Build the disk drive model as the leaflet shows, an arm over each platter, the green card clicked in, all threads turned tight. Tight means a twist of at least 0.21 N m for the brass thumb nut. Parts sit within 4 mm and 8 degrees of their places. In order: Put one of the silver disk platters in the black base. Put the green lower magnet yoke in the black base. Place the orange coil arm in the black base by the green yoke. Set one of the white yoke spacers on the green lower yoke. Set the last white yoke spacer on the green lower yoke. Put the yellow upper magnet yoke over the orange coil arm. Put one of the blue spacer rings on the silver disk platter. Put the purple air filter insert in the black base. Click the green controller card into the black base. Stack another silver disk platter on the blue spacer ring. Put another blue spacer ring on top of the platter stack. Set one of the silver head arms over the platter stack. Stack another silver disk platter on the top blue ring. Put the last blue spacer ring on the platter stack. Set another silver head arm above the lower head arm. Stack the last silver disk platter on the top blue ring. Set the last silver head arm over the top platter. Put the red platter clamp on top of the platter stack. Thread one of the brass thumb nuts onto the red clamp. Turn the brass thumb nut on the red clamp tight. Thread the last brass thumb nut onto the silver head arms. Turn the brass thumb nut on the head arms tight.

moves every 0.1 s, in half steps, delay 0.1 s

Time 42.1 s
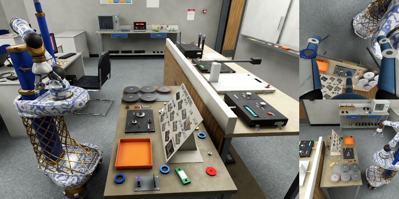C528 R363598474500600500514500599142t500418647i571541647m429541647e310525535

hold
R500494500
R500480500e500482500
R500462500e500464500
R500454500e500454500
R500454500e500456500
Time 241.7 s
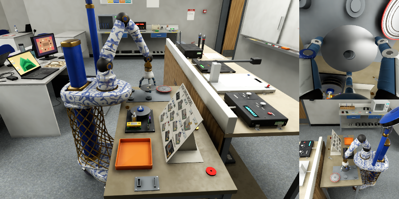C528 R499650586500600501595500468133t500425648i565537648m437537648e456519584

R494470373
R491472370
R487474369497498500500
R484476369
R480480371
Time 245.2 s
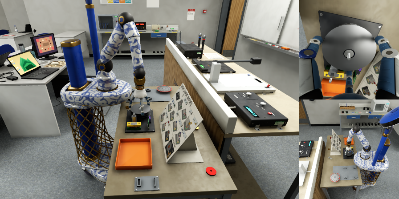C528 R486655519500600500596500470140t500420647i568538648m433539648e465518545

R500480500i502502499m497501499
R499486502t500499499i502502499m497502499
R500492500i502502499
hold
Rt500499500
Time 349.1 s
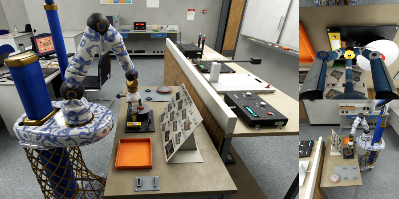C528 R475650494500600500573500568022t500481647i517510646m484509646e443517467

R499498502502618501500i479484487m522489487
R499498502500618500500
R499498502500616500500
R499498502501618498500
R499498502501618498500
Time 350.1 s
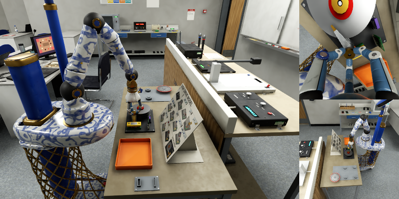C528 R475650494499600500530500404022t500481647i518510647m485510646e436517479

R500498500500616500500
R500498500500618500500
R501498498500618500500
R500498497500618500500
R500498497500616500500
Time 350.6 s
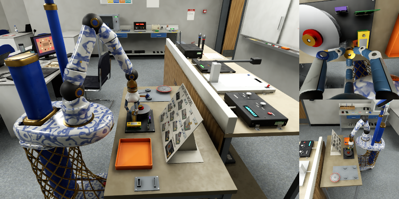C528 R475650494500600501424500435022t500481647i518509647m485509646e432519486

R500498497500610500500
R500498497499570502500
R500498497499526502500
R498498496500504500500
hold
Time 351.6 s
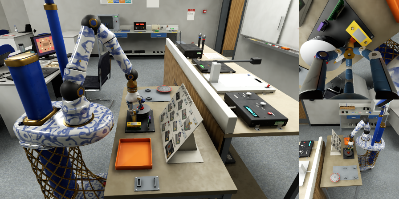C528 R475650494500600500404500471025t500479647i518510647m483509647e429520490

R500500497500478500500t500499500i502500500m499501500
R500500497500442500500t500498500i502501500m499501500
R498500499500402500500t500495499i505503500m496503499
R498500499500382500500i503503500m496504499
R500500500500378500500m496503500
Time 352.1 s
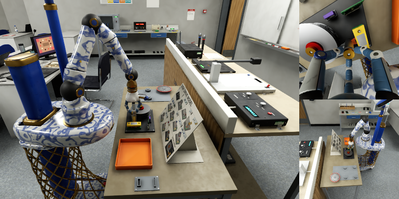C528 R475650494500600500438500422034t500474647i522512647m479512646e432518485

R502498501500376500500t500499500
R500498500498378499500
R500498500498378499500
R500500500500380500500
R501500498499378502500
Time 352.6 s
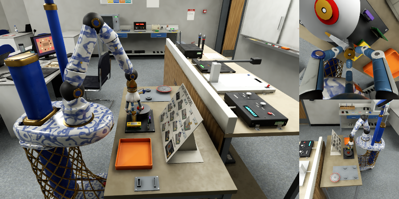C528 R475650494500600500542500409037t500473647i523513647m477513646e436517478

R501500498499378502500
R500498500500380500500
R500500500500380500500
R500500500500378500500
R500500500499378502500
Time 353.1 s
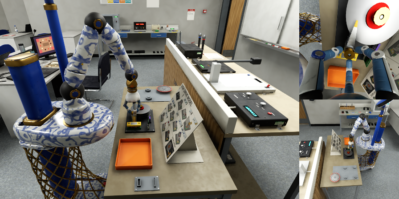C528 R475650494500600500600500497037t500473647i523513647m477514646e440517472

R500498500499378502500
R500500500500380500500
R500500500500380500500
R498500499500378500500
R500500500500380500500
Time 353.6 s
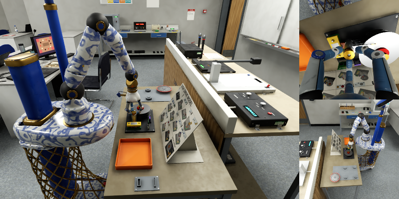C528 R475650494500600500547500588037t500473647i523513647m477514646e444517465

R500500500499380502500
R500500500497378500500
R500500500498380499500
R498500499500378500500
R498500499500378500500
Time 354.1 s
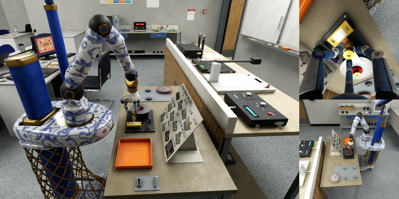C528 R475650494500600500443500582037t500473647i523513647m477514646e449519458

R500500500500380500500
R500500500500378500500e520510472
R501500498500380500500
R500500500500378500500
R500500500498380499500
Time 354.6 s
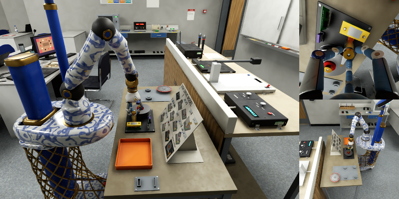C528 R475650494500600500401500488037t500473647i523513647m477514646e454522450

R500500500500378500500
R500500500500378500500
R500500500500386500500
R500500500500426500500
hold
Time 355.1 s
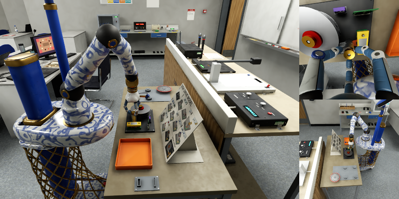C528 R475650494500600500454500411037t500473647i523513647m477514646e460527441

hold
R498500499500500500500
hold
Rt500503500i497498500m502499500
R500498500500504500500t500505500i495497500m504497500
Rt500505500
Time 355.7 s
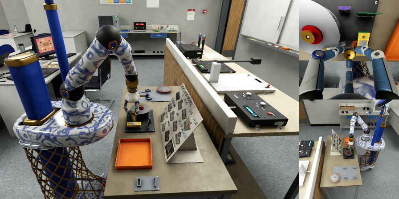C528 R475650494500600500455500411033t500476647i521512647m478513647e460527440

R500500500500504500500t500505500i495497500m504497500
R500500500500506500500t500501500i495497500m504498500
R500500500500508500500i499499500m504498500
R500500500500510500500t500499500i500500499m502499500
R500500500500512500500t500508497i490494495m508495496
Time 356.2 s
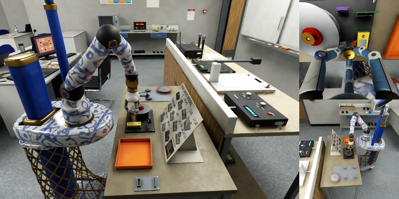C528 R475650494500600500450500413027t500477647i519510647m483510647e459526441

R500500500500518500500t500515494i481490490m515491491
R500500500500530500500t500515494i481490490m515490491
R500500500500546500500
R500498500500576500500
R498498499500600500500
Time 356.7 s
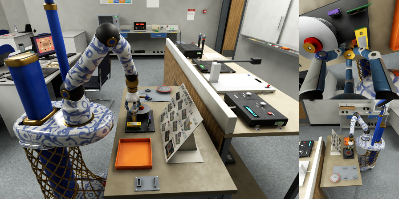C528 R475650494500600500422500438023t500480646i517510647m483509646e457524445

R498500499500612500500t500514494i481489490m516491491
R498498499500614500500t500516492i480488488m518490489
R500498500500616500500t500518492i478487487m521489488
R500498500500616500500t500519491i477487486m522489487
R498498499500618500500
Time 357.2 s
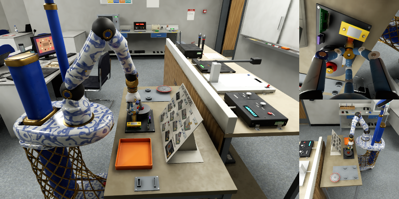C528 R475650494500600500407500536023t500480646i516509646m483509646e452520454

R498498499500616500500
R498498499500616500500
R498498499502616501500
R498498499502616501500
R498498499500616500500
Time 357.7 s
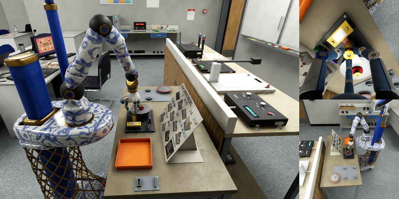C528 R475650494500600500495500600022t500480646i516510646m483509646e447518461

R497498500500614500500
R497498500500616500500
R500498500500616500500
R499498502500616500500
R500498500501618498500
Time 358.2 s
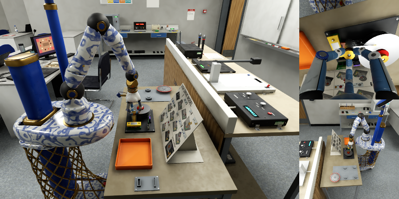C528 R475650494500600500578500563022t500480646i516510647m483509646e443517468

R498498499501616498500
R497498500500616500500
R500498500502616501500
R500498500500616500500
R500498500500616500500
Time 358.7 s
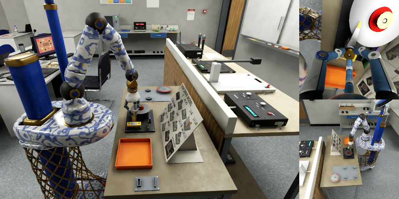C528 R475650494500600500589500455022t500481646i517508647m484511646e439517474

R500498500500616500500
R498498499500616500500t500516491i475490485m520484486
R498498499500618500500i474492485m519482486
R498498499500616500500t500516492i473494486m517481487
R498498499500600500500
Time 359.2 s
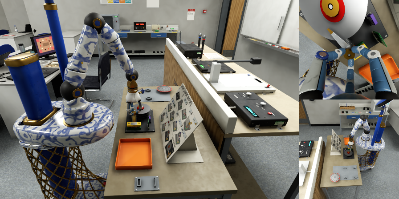C528 R475650494499600500516500401022t500482646i519504646m487514646e436518480

R498498499500584500500i471497486m516479487
R498498499500568500500i471499486m515477486
R497498498498552499500i470501486m514475486
R496498499498532499500
R496498499500512500500t501516492i469503486m513473486
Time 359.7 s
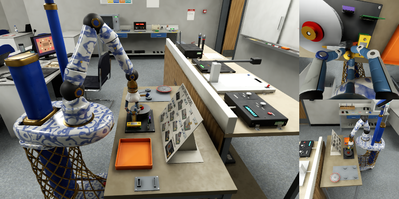C528 R476650494500600500461500408022t500481646i519502646m488515646e433518484

hold
Rt501516492i469505486m512471486
R496498499500506500500
R496498499500540500500
R496498499500568500500
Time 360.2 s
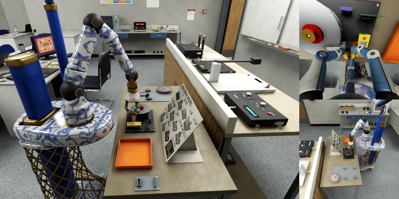C528 R476650494500600500452501412022t500481646i519503646m488515646e433518485

R497498500499556502500t501517492i469505486
R497498500t501517492
R499498502500506500500t501519491m510472486
Rt501520490i474496486
Rt501520490i475496487
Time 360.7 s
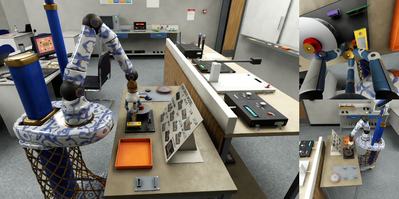C528 R476650494501600500432500427022t500479647i513511646m488514646e432519486

R496498505500508500500t501520490
R496498505502540501500t501519490i476496487
R496498505502568501500t501519490
R498498506500554500500t501519491m511471486
R501498506500524500500t501520490i489489492m508472487
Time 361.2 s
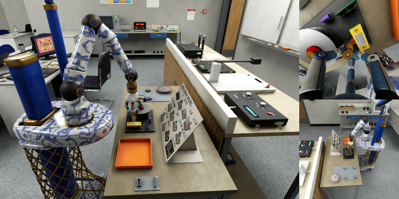C528 R475650493500600500412500453021t500478647i504516643m492514644e430519489

Rt501521491i490480490m504473490
Rt501521490i494482492
Rt501516493i493490494m510487492
Rt500506498i498496499m503495498
R506500502500498500500t500500499i500501500m501501500
R504500501500496500500t500499500i502501500m500501500
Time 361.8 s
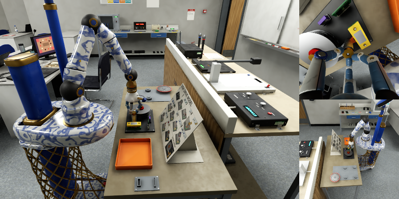C528 R475650494500600500411500455022t500477647i502517642m485510646e430519489

Rt500498500i502500500m499500500
R502500501500492500500t500497500i503500500m498500500
R502500501500484500500t500495500i508501501m495501500
R503500500500452500500t500498500i515501503m493502500
R503500500498418499500i521497504
